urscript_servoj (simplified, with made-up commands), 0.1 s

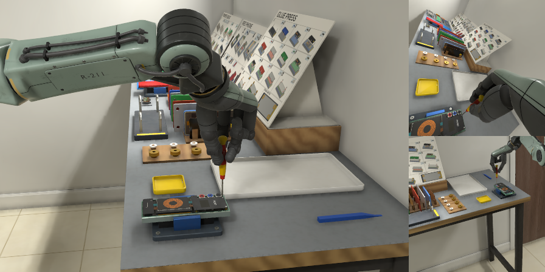R joints 35 22 79 39 -79 -60, 632 -216 135, 9 9 -99, 90 42 12, 1, tips 21 45 148, 31 67 151, 8 63 149, -14 51 70. Torso joints 824. Base. Camera 245 -787 425, 49 80 -35, 85 -52 0
servoj([0.6158, 0.3758, 1.3704, 0.6744, -1.3858, -1.0398])
rq_move(254)
set_thumb([0.021, 0.045, 0.148])
set_index([0.031, 0.067, 0.151])
set_middle([0.008, 0.063, 0.149])
set_ring([-0.014, 0.051, 0.070])
set_torso([0.824])
set_base([0.000, 0.000, 0.0000])

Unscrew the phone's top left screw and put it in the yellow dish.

servoj([0.6306, 0.5077, 1.1511, 0.7478, -1.5291, -1.3264])
rq_move(255)
set_thumb([0.022, 0.050, 0.147])
set_index([0.029, 0.060, 0.148])
set_middle([0.008, 0.064, 0.149])
set_base([0.000, 0.000, -0.0001])
